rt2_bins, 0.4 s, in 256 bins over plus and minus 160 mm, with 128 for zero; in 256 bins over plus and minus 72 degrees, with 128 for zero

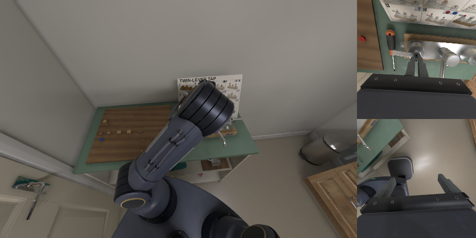R 331 -351 1286, 0 0 -100, 0 -100 0, 110. L 503 115 1004, 0 0 -100, 53 -85 0, 7. Base. Head 25 52. Camera 41 31 1583, 56 27 -78, 43 -90 0

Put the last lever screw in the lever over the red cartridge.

0 128 128 128 128 128 128 0 128 129 128 128 128 128 254 128 128 128 128 128
